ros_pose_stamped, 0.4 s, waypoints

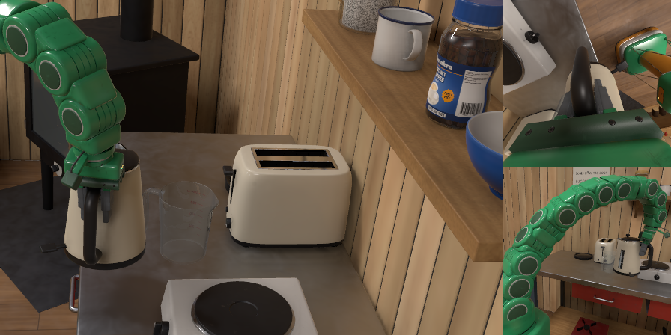R 524 -466 221, 4 14 -99, -97 23 -1, 28. Camera 530 -1704 968, 19 87 -46, 98 -16 10
pose: {position: {x: 0.5236, y: -0.4661, z: 0.2211}, orientation: {x: -0.620, y: 0.782, z: 0.042, w: 0.057}}
gripper: {position: 0.0283}

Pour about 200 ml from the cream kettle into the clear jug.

pose: {position: {x: 0.5714, y: -0.5145, z: 0.2311}, orientation: {x: -0.534, y: 0.844, z: 0.021, w: 0.037}}
gripper: {position: 0.0000}
